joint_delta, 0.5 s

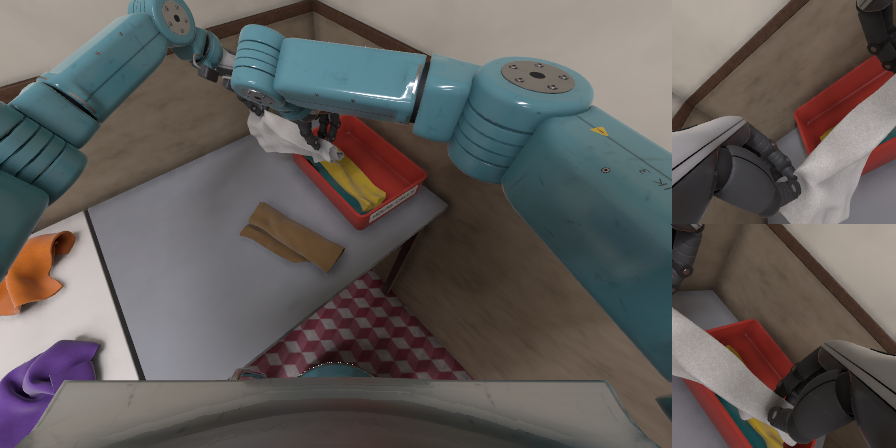R joints 95 -8 -90 64 50 -102 109, 571 35 197, 3 1 -100, 77 -63 2, 1, tips 15 40 122, 21 56 124, 4 57 124. L joints 85 25 -64 52 82 -63 -21, 684 175 198, 0 -4 -100, -75 66 -3, 0, tips 17 -42 122, 21 -57 125, 4 -57 124. Torso joints 292. Base. Head 0 57. Camera 145 0 554, 54 0 -84, 0 -100 0

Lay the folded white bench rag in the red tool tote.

R500499500502500498501499t502510497i500494498m500498499 L499504500508499501504500t500489496i500509497m500502499 B553493374
